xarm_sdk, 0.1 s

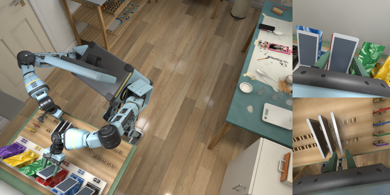R 436 -130 111, 0 1 -100, 21 -98 -1, 25. L 689 118 170, 79 16 -59, 21 -98 1, 67. Base. Camera 552 723 1417, -40 -32 -86, -62 79 -1
right.set_servo_cartesian([436.2, -130.4, 111.3, -179.7, 0.0, 12.2])
right.set_gripper_position(197)
left.set_servo_cartesian([689.4, 117.7, 170.5, 179.4, -53.5, 12.5])
left.set_gripper_position(519)
base.move(0.0, 0.0, 0.0)

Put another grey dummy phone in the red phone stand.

right.set_servo_cartesian([436.1, -130.4, 101.3, -179.6, -0.1, 12.3])
left.set_servo_cartesian([694.6, 119.2, 162.5, 180.1, -53.3, 11.9])
left.set_gripper_position(444)
